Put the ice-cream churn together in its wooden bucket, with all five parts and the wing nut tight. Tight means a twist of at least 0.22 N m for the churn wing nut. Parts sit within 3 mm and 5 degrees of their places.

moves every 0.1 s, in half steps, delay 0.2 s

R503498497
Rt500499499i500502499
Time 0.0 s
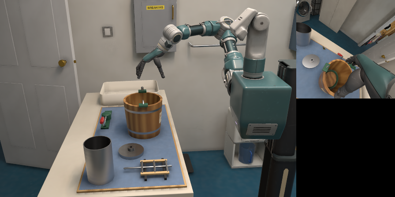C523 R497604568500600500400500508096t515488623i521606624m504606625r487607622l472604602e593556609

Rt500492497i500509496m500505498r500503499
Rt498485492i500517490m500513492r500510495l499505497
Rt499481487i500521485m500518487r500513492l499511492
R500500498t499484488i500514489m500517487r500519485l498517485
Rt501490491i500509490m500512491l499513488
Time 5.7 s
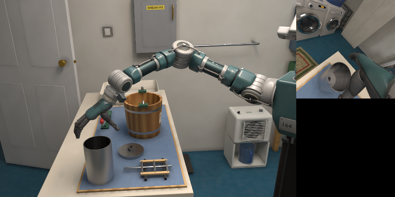C523 R444635483500600500405500470096t515470613i521623613m504624614r487624610l471620589e532572543

hold
hold
hold
R508496500
hold
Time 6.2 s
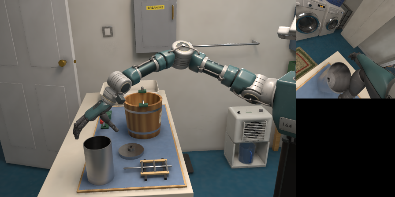C523 R443636483500600500404500470096t515470613i521623613m504624614r487624610l471620589e531573542

hold
hold
R502516500t500502501i500498502m500497502r500497502l501497503
R500530500t500505503i500495504m500494504r500494504l501495505
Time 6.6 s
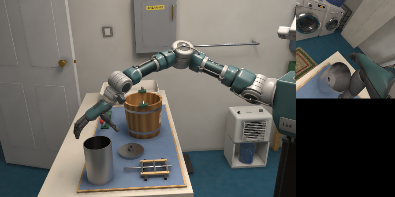C523 R444636483500600500404500470096t515470613i521623613m504624614r487624610l471620589e531573543

R500544502i500494504
R502546500i500494504m500495504r500495504l500495504
R504542501i500494504m500495504r500496503l500495504
R504532501t500501501i500495503m500495503r500495503l500495504
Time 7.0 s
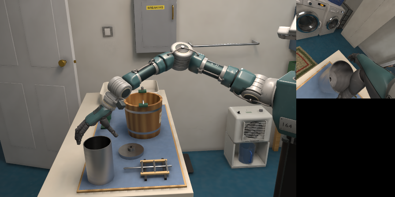C523 R443642483500600500404500470096t515475615i521618617m504618618r488619614l472616594e530574542

R504516501t500503502i500494503m500494503r500495503l500495504
Rt500504502i500495503m500494503r500495503l500495504
Rt500505503i500501500m500495503r500496503l500495503
Rt500504502i500501499m500495502r500495503l500495504
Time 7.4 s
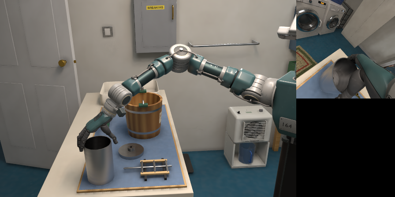C523 R443648483500600500404500470096t515478617i521612621m504612622r488613618l472609599e529576541

Rt500503502m500495501r500495502
Rt500505503m499500500r500494501l500499501
Rt500505503m500501500r500495500
Rt500504502r499500500
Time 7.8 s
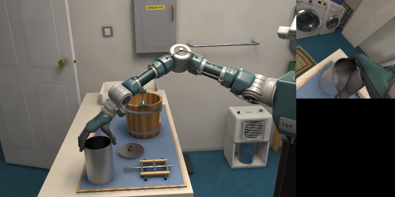C523 R443648483500600500404500470096t515482620i521613620m504607624r488607621l472603603e529576541

Rt501509502i500497501m500497500r500502500
Rt501508502
Rt500508502i500495503m500493502r500499500l500499501
Ri500495503
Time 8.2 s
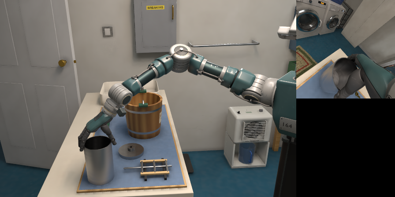C523 R443648483500600500404500470096t515485622i521612620m504609624r487606621l472603603e529576541

Rt499507502i500494502m501493502r500498500
Rt500508502
Rt500510503i500494502r500498500
Rt500511503m501493501
Rt500512503i499493503m501492501
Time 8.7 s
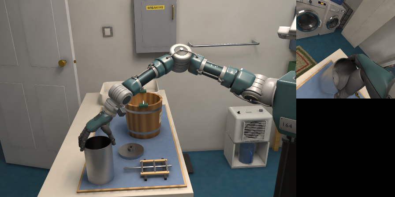C523 R443648483500600500404500470096t515487622i521610621m504608625r487604621l472602603e529576541

Rt500514503r500499501
hold
R506498499t500515503i500490503m501490501r500498501
R504484501
R505462503t500516503i499488504m501488502r500496501
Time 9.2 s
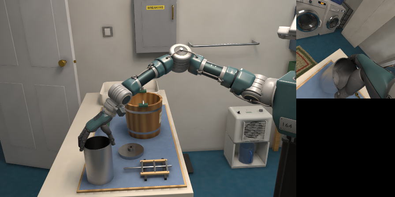C523 R443648483500600500404500470096t515488623i521612621m504609625r487604622l472602603e529576541

R511432515
R520410529t499518503i499488504
R530404550t498520503i499487504m501487501e529492552
R533406563e533504561
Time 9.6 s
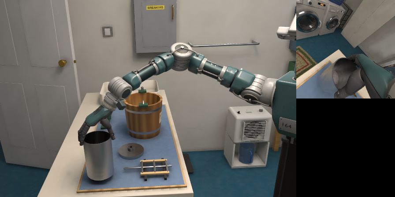C523 R444640485500600500404500470096t516488623i521611621m504608625r487604622l472602603e531575543

R537416572t498521503i499486504m501486501r501496501e534520565
R538422576t497523503i499485504
R540430577
R540434575t497525503m501485501e532520548
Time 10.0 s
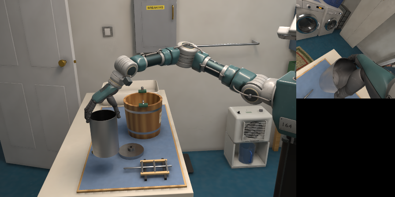C523 R450622498499600500404499470096t516489623i521611621m504609625r487604622l472602603e538576556

R542438577e539502544
R543438582e546488541
R544438586e550484540
R543440590e553480537
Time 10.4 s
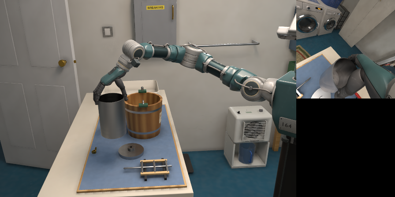C523 R457610514499600500404499470096t515489623i521610621m504609625r487604622l472602603e546580567

R545442592e554482535
R545444592e551484530
R547446593
R547450593
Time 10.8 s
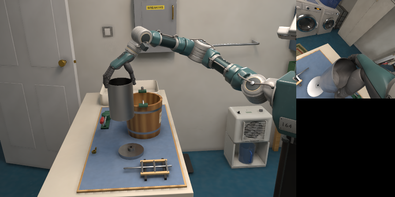C523 R465599532499600500404499471096t515489623i521610621m504609625r487604622l472602603e557577576

R546456595t497523503i499485505r501495501
R546458595500500498500
R548464597
R548468597
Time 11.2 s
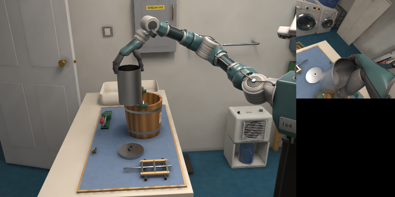C523 R474590552499600500404499471096t515489623i521611621m504609625r487604622l472602603e568575582

R546482595
R544496588e535510516
R534514565e529514515
R522524540e522518511
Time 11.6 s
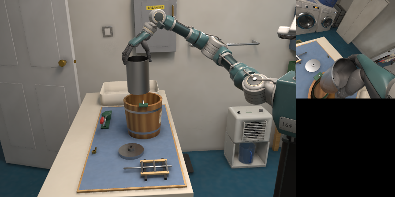C523 R484585572500600500404500471096t514489623i522611621m503609625r487604622l472602603e576576586

R509524514
R502512502
R501502496
Rm502484501r501494501
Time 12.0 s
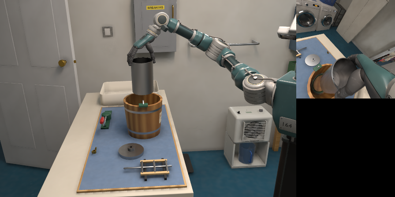C523 R487590580500600500404500471096t514489623i522611621m503609625r487604622l472602603e582579588

hold
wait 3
R499496496
R499496494
hold
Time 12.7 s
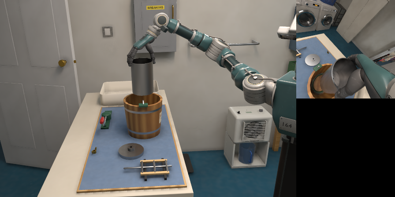C523 R487590580500600500404500471096t514489623i522611621m504609625r487604622l472602603e582579589

Rt498522503i498485504
hold
R502498498
R502508498
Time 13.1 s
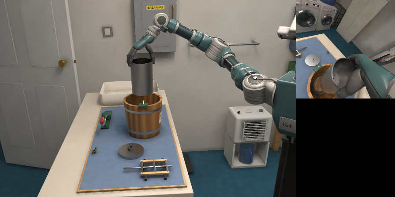C523 R487590579500600500404500471096t514489623i522611621m504609625r487604622l472602603e582579588

R500524498498500502500
R500546498
R500566500498500502500
R502584500498500502500
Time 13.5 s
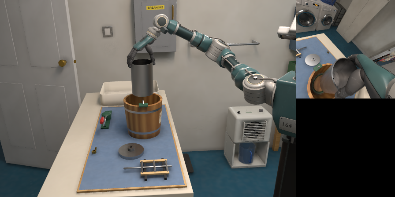C523 R487593580500600499404500471096t514489623i521610621m504609625r487604622l472602603e583581589

R502596498496500501500
R502604498t499521503i498485504m502484502r500493502
R500608498
R500602498500500500500
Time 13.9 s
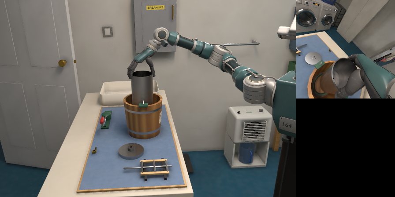C523 R487610580499600497404498471096t514489623i521610621m504609625r487604622l472602603e587589592

R501590496
R501572496t497521503r501495501
R501554496
R500538498
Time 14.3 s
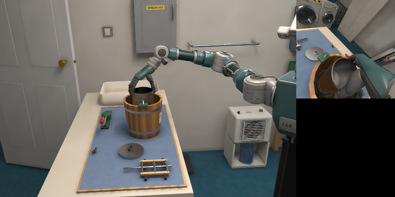C523 R487631580499600496404498471096t515489623i521610621m504609625r487604623l472602603e590597594

R502526498
R502518498
R502512498
R501514496t500524504i498482506m502484500r500500499l500499500
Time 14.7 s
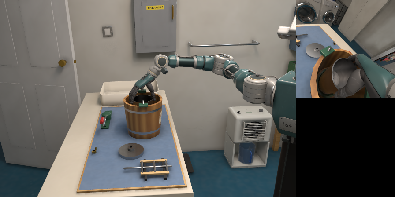C523 R487641580499600496404498471096t515488623i521610621m504608626r487604622l472602603e591600594

R501518496t502526505i499481506r500501499l501497502
R501514494
Rt504528506i499482505m501485501r500498500
R503510495
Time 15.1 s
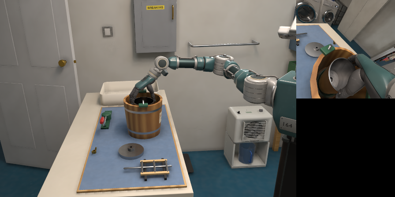C523 R486643581498600496404497471096t511486622i520609622m504605625r488601622l472601604e592600594

hold
R503512495t504526506i499485505m501487501r500498500
Rt502511504i500493503m501494501r500499500
R503508495t499500500i500499500m501500500r500501500
R503506495t500499500i500500499m500501500l500501499
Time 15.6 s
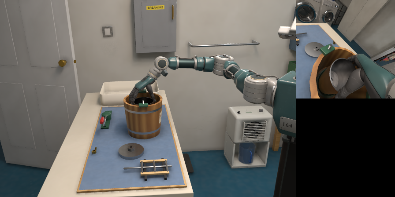C523 R486643581498600496404497471096t512485622i520611622m504605625r487601622l472599605e591600594

R503504495t500499499m500502499r500502500l500502499
R505494495t501499500i501502499m500502499r500503500l500503499
R505482495t501498499i501503498m500504498r500504500l500503498
R503468497t502494495i501505495m500508495r501512495l500511493
R501456496t503495497i501508493l499512492
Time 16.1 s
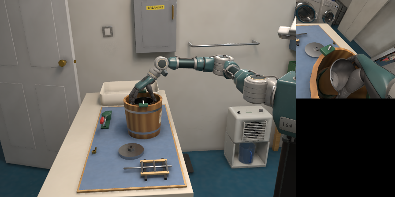C523 R486642580498600496404497471096t511481620i519612622m504608625r487603622l472601604e591600594

R501456496i501503497r500508495l499510493
R500462498t502501500i501500500
R500476498t501502500i500498502
Rr500501500
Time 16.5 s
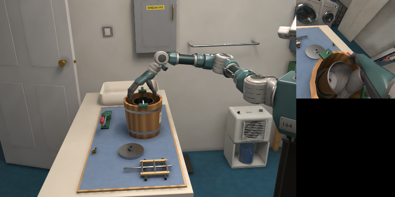C523 R487635580499600496404498471096t514476618i521618616m503615620r488615617l472612597e591598594

hold
hold
hold
Rt500501501i501498502m501499501r500496501
Rt500504503i502495504m501497503r500474503l501488507
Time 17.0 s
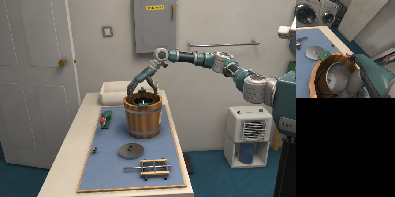C523 R487632580499600496404498471096t515478618i521616618m503616620r487617616l472612597e590597594

Rt500507504i502492505m502493504r501435485l503454508
Rt500508504i502492504m502492504r502433459l506432484
Rr502459450l505446457
Rr501488471l503477458
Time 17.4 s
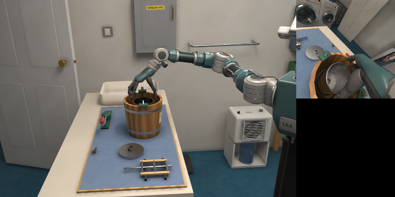C523 R487632580499600496404498471096t515483621i523610623m505611623r487564611l474577609e590597594

Rl500498480
Rr501500498l500500493
R501492494500498500500t500504501i500496501m500495500r501501495l501500496
R499470487500490500500t500510501i500491501m500490500
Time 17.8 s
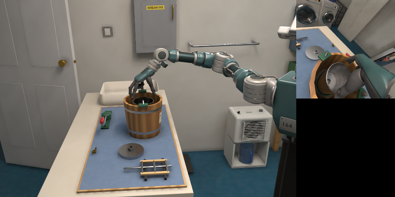C523 R487632580499600496404498471096t515487623i524606624m506607625r489539571l478539563e590597594

R496450472498480500500t500511501i500488501m500487500
R488446444498472500500t500513500i500488500m500487500
R484456416498468498500t500513500i500489500m500487500
R480474397498466498500t500513500i500489500m500488500
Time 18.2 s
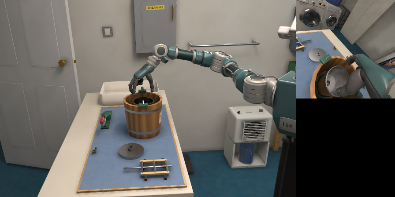C523 R486625577500600495407498462081t515498624i524594626m506595625r490540566l479539559e588596593

R480492389498464498500t500514500i500488500m500488500
R479506386498464500500t500512500i500488500m500488500
R479516386498462500500t500501500i500499500m500499500
R481524387498462498500t501508499i499496499m500496499r500500498l500501499
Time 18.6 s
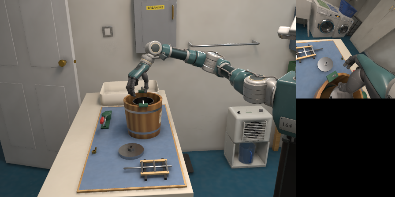C523 R482621556502600495419499441049t515515624i524579626m506579625r490540566l479539559e577596590

R482532391498464498500t500501500i500496500m500497500r499500500l500501500
R481538393498464498500t500503500r500500501l500500501
R481542395498464498500t500507499i500496500m500497500r500500499l501500500
R482548398498464498500t500499500i500499500m500500501r500500499l501500500
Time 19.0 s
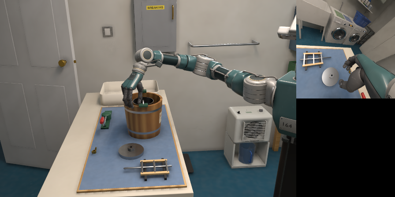C523 R478627534505600495438499422038t515521624i523573625m506573625r490540566l479539559e564598585

R483554402498464498500t500499500r500500501
R484562406498462498500i500501500r500500501l500500501
R485568411500462500500
R488574417500464500500m500500499
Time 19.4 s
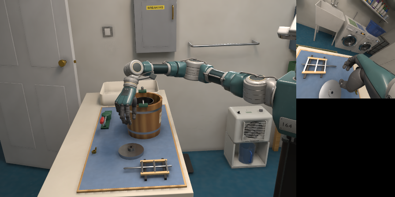C523 R474637514509600496460500408036t515522624i524572625m506573626r490540566l479539559e551600576

R491580424500464498500
R492590437500464498500
R493592449498466498500
R496586470500472500500
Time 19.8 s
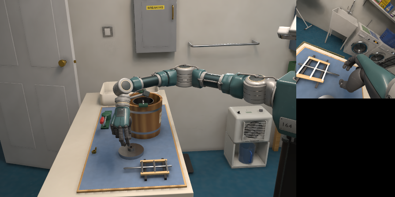C523 R471653497511599499485500401036t515521624i524572625m506573625r490540566l479539560e538603564

R499566485500480500500
R503538495
R504514499
hold
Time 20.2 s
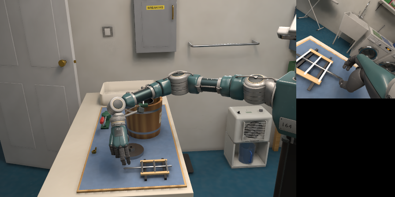C523 R469670492512599501503500400036t515521624i524572625m506573625r490540566l479539560e531608553

hold
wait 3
R504496501
R503496503
hold
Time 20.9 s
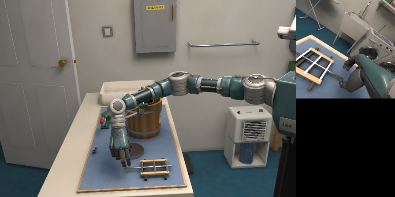C523 R469670492512599500503500400036t515521624i524572625m506573625r490540566l479539560e530609553

hold
hold
R502510502t500503500i500496500m500497500
R497524503t500504500i500495500m500496500
R497534503i500495500m500496500
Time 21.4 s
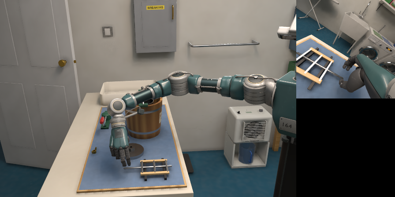C523 R469670492512599500503500400036t515521624i524572625m506573625r490540566l479539560e531609553

R500536502t500503500i500495500m500496500
R504532501t500503500i500495500m500496500
R504524499i500495500m500496500
R502512500t499503500i500495500m500496500
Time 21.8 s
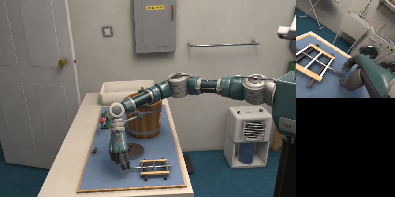C523 R468676493512599500503500400027t515525624i524566625m506568625r490540566l479539560e530611551

Rt499503500i500495500m500496500
Rt500503500i500495500m500496500
R504498499t500503501i500494500m500496501
Rt500503500i500494499m500496500
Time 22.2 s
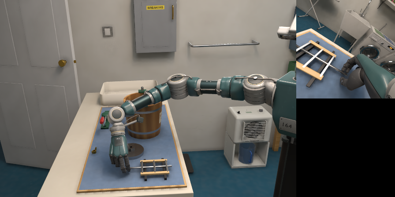C523 R468680493512599500503500400017t515529624i524560626m506563625r490540566l479539560e529612550

Rt500504500i500494500m500495500
Rt500505500i500499500m500495500
Rt500501500m500495500
Rm500495500
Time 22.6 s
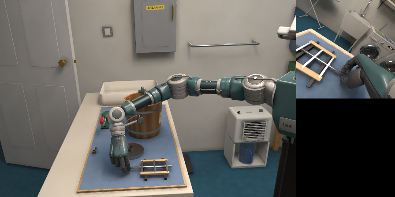C523 R468680492512599500503500400009t515532624i524554626m506557625r490540566l479539560e529612550

Rt500506499i499494499m500499499l500500499
Rt501512497i499492498m500498498r500500497l500500498
Rt501516495i498491497m500496497l501500497
R500498500r500500497
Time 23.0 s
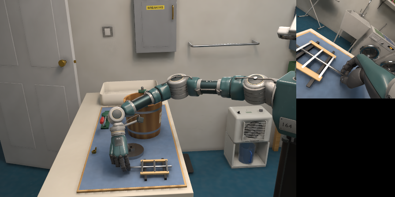C523 R468680492512599500503500400006t515532625i524554626m506553626r490540566l479539560e529612550

R488498499r500500497l501500497
R476496499500500502500r500500497e483504467
R476488497499500506500r500500497l500500498
R488478499499500512500t501513496r500500497l500500498
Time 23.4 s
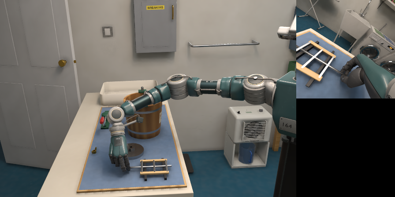C523 R467680493512599500503500400004t515534624i524553626m506554625r490540562l479539556e529612549

R502466502499500520500
R510452502500500529500r500501497l500501498
R516444502500500535500
R522440501500500537500
